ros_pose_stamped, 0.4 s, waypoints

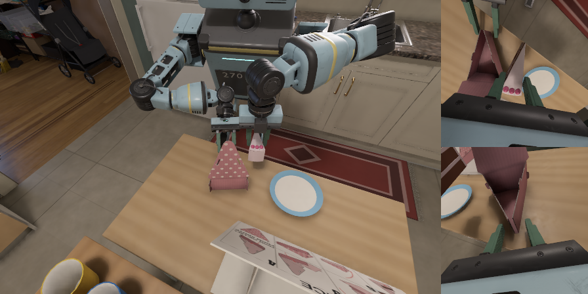R 478 -8 30, 81 19 -56, 23 -97 1, 44. L 537 100 159, 0 2 -100, -15 99 2, 37. Base. Camera 967 96 609, -64 -17 -75, -22 98 -3
right_pose: {position: {x: 0.4779, y: -0.0079, z: 0.0296}, orientation: {x: -0.877, y: -0.105, z: -0.466, w: 0.052}}
right_gripper: {position: 0.0442}
left_pose: {position: {x: 0.5367, y: 0.1000, z: 0.1589}, orientation: {x: -0.075, y: 0.997, z: 0.011, w: 0.000}}
left_gripper: {position: 0.0373}
base: {forward: 0.0000, left: 0.0000, turn_left: 0.000}

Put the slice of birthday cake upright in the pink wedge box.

right_pose: {position: {x: 0.4780, y: -0.0079, z: 0.0295}, orientation: {x: -0.877, y: -0.105, z: -0.466, w: 0.052}}
left_pose: {position: {x: 0.5704, y: 0.0168, z: 0.1544}, orientation: {x: -0.113, y: 0.994, z: 0.010, w: 0.000}}
left_gripper: {position: 0.0351}
base: {forward: 0.0001, left: -0.0001, turn_left: 0.000}
